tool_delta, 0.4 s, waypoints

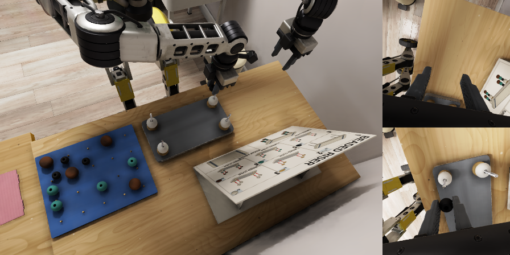R 136 602 409, -1 100 0, 43 1 -90, 23. L 362 565 508, 0 100 0, 46 0 -89, 53. Base. Camera 740, 10 91 40, 99 -11 0

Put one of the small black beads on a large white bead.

R508500501499501501495 L500500500 B500500500
